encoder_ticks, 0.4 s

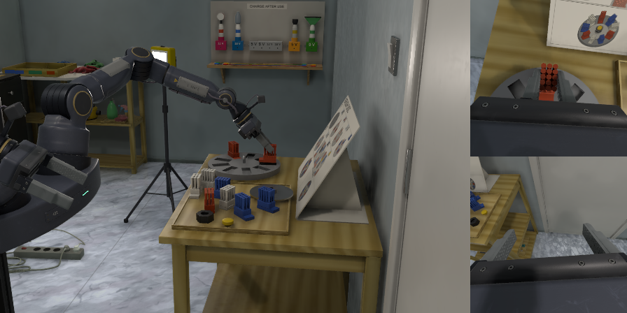R joints 30 -8 -14 140 83 38 41, 374 -305 248, 82 27 -50, 31 -95 0, 110. L joints 75 58 59 73 113 -28 -4, 569 600 81, 66 10 -75, 15 -99 0, 24. Torso joints 536. Base. Camera 879 -1098 591, -24 92 -30, 97 25 0
2391,1954,1892,3644,2995,2477,2509,110,2905,2713,2718,2882,3330,1734,2008,24,536,0,0,2048

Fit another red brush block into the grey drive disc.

2390,1954,1892,3644,2995,2477,2509,110,2903,2724,2708,2881,3319,1751,2012,0,536,0,0,2048
